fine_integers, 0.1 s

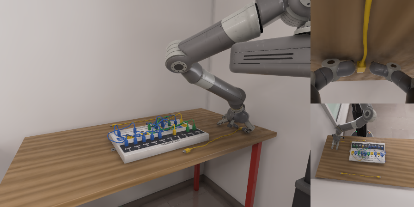R 462 -280 9, 25 -52 -82, 95 28 11, 22, tips 0 -23 158, 30 125 157, 0 22 160, -30 125 157. Base. Camera -247 561 404, 90 -37 -23, -38 -92 -1
46219,-27955,885,15770,20241,-3668,2173,0,-2327,15754,3034,12477,15660,0,2176,15985,-3034,12480,15657,0,0,0

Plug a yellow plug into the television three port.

46286,-27849,829,15779,20238,-3614,1521,0,-1978,15756,3034,12472,15667,0,1726,15985,-3034,12475,15664,2,0,2
